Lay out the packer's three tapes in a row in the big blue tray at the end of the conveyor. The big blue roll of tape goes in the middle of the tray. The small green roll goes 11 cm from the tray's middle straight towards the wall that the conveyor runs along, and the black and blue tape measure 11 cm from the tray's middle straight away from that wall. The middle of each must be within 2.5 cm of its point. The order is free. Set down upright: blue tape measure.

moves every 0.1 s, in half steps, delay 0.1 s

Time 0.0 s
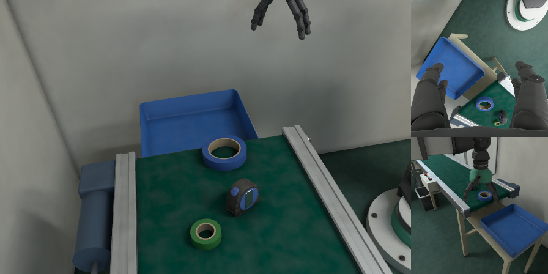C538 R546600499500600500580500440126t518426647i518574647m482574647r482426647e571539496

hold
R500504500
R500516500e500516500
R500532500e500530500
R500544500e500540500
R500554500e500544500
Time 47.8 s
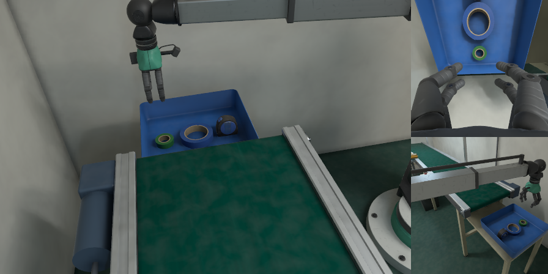C538 R452640492500600500514500401060t518462647i518538646m482538646r482462646e477579490

done
